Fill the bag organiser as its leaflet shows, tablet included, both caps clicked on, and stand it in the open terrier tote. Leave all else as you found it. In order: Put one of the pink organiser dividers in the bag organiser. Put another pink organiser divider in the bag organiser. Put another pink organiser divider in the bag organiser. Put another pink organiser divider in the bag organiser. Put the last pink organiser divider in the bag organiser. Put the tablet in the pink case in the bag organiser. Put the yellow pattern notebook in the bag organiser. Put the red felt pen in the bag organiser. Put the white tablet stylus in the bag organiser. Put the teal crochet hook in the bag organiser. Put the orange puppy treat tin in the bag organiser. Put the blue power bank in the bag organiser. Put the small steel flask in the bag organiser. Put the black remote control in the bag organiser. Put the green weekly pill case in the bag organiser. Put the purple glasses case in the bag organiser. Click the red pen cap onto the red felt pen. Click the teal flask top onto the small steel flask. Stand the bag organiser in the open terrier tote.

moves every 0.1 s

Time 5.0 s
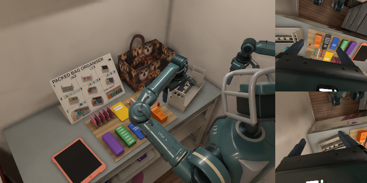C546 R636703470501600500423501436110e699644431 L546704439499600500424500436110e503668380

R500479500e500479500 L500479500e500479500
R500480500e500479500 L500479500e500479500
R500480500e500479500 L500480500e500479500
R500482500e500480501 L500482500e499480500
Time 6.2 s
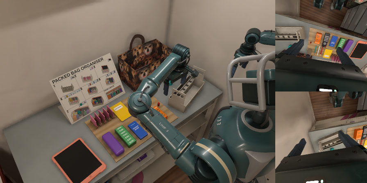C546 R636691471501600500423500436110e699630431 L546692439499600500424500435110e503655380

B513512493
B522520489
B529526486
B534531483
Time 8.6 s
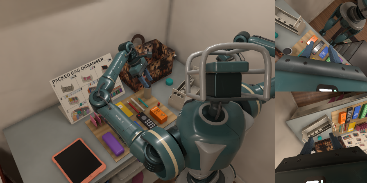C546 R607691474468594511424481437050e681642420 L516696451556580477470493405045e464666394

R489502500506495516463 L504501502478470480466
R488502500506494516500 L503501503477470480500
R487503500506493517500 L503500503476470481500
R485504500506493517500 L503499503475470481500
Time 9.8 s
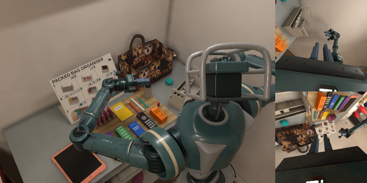C546 R584699474417556503474467409018e687664422 L515698458591515538523404483015e446690366

R473513501506485506500 L486511508473472482500
R472513501506485504500 L483513507474471482500
R472512501507485503500 L482516506475470482500
R472512502507485501500 L479518506476470481500
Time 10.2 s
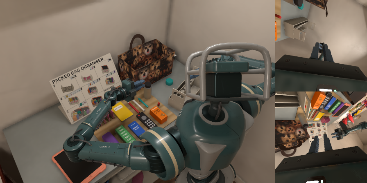C546 R572704475415551489497475403018e682670437 L508704461572513568494403524015e443689354

R472513502507484499500 L477520505478469480500
R472513502507484498500 L475523503479468480500
R472512502508485497500 L473526501481467480500
R473511503508485496500 L472527500483466480500e501510492
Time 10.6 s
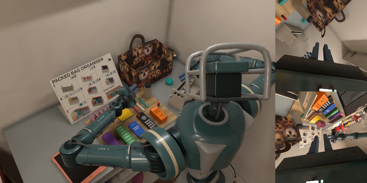C546 R561709476421556476519485403018e672676453 L497713462539519590452421538015e441687348

R473510503509485494500 L472529498484466479500e503521493
R472510504510486493500 L472531496486466478500e505525496
R473509504510487491500 L471531494488465478500e507525501
R474509503510487490500 L471530492489464478500e508525505
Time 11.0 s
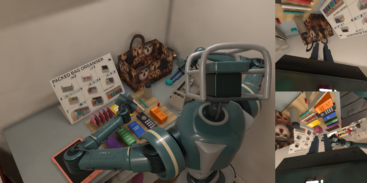C546 R549714477434568469538495408018e657680466 L486726460500532595416449517015e443697346

R475507503511488489500 L472531491489465478500e509524508
R475505503511490487500 L473532490490465477500e509521511
R476504503511492486500 L473532489490465477500
R477503503511493486500 L474532488489465477500
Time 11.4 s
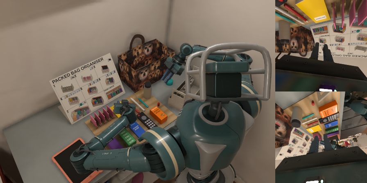C546 R539716479452584472550500414018e639680476 L474739455469551580405479476015e447705350

R479502502511494485500e456485513 L475531488487466477500e505510509
R481500501510496485500 L477530488486468477500e508509517
R485499501508498487500 L482523491488474482500e507507515
R490499501506499490500 L489517494491482487500e505506512
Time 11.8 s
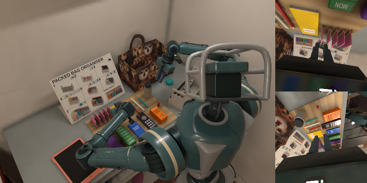C546 R532716480472594481555500416018e622674480 L466750451459574554420498440015e450710356

R495499501 L494508497495490493500
hold
hold
hold
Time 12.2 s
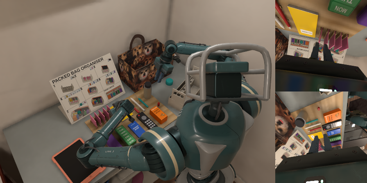C546 R531716480474595483555500417018e619673480 L465752450459577549423500436015e451711358

L499507506
L497514512501501501500
L494518514
L492518512
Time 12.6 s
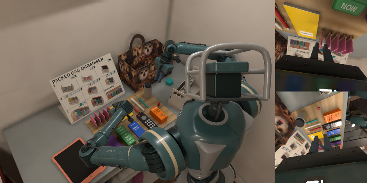C546 R531716480474595483555500417018e619673480 L463757455459576550423500436015e453712360

L492516511
L493514509
L495508505
hold
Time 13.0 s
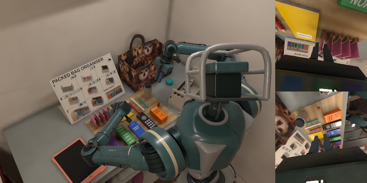C546 R531716480474595483555500417018e619673480 L461762458459576550423500436015e454714362

hold
hold
R500499500 L500500500500500500484
hold
hold
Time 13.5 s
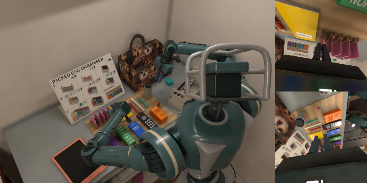C546 R531716480474595483555500417018e619673480 L461762458459576550423500436004e454714361

R500500500500500499500 L501498501
L502487501500501500500
L506475502500504500500
L517472506500513500500e493486501
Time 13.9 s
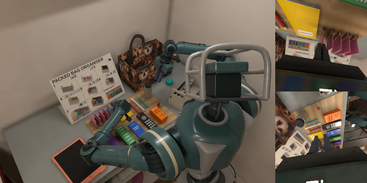C546 R531716480475595483555500417018e618673480 L461757458459576550422499438003e453712362

L529476511500523500500e492484501
L537478513500530500500
L543479514500533500500
L546479514500535500500
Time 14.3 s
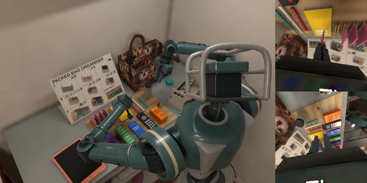C546 R531716480475595483555500417018e618673480 L476748463481576562404499473003e451706363

R500500500 L548479514500536499500
L547479513500536499500
L546479512500536500500
L546478511500536500500e503482522
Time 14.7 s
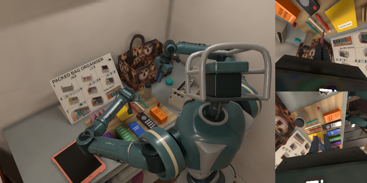C546 R531716480475595483555500417018e618673480 L496739469515577563403499524003e451701369

L546478510500536500500e507483526
L546479510500537499500
L545480509500536499500
L538482507501531500500
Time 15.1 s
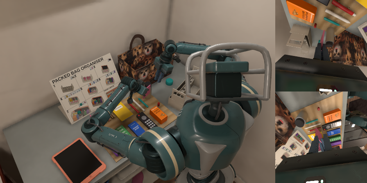C546 R531716480475595483555500417018e618673480 L515730473544577547428500569003e456695381

L530486505501524500500
L517491502500513500500
L506497500500505500500
L500500500
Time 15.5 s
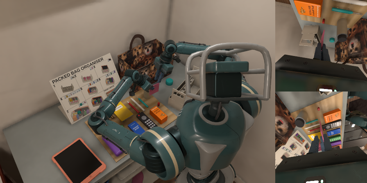C546 R531716480475595483555500417018e618673480 L523726474554577536445500583003e460694388

hold
R500502499
R499511497500501501500
R498521495
